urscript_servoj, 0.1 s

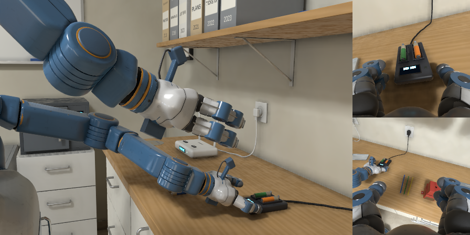R joints 37 -6 4 134 99 28 -54, 444 -331 295, 87 16 -46, 22 -97 8, 89, tips 0 -57 116, 15 55 117, -15 55 117. L joints 18 98 60 80 8 -66 -5, 697 -40 38, 92 1 -39, -5 -99 -14, 89, tips 0 57 116, 15 -55 117, -15 -55 117. Torso joints 195. Camera 219 -815 387, 34 93 -15, 94 -34 1
servoj([0.6396, -0.1122, 0.0769, 2.3424, 1.7268, 0.4923, -0.9508]) # right
rq_move(57) # right
set_thumb([0.000, -0.057, 0.116]) # right
set_index([0.015, 0.055, 0.117]) # right
set_middle([-0.015, 0.055, 0.117]) # right
servoj([0.3163, 1.7068, 1.0505, 1.3936, 0.1398, -1.1447, -0.0892]) # left
rq_move(57) # left
set_thumb([0.000, 0.057, 0.116]) # left
set_index([0.015, -0.055, 0.117]) # left
set_middle([-0.015, -0.055, 0.117]) # left
set_torso([0.195])

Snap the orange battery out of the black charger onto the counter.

servoj([0.6209, -0.0332, 0.0896, 2.2593, 1.5107, 0.5075, -0.6939]) # right
rq_move(105) # right
set_thumb([0.000, -0.045, 0.114]) # right
set_index([0.015, 0.043, 0.115]) # right
set_middle([-0.015, 0.043, 0.115]) # right
servoj([0.3075, 1.7244, 1.0410, 1.3524, 0.1265, -1.1178, -0.0790]) # left
rq_move(98) # left
set_thumb([0.000, 0.048, 0.116]) # left
set_index([0.015, -0.047, 0.116]) # left
set_middle([-0.015, -0.047, 0.116]) # left
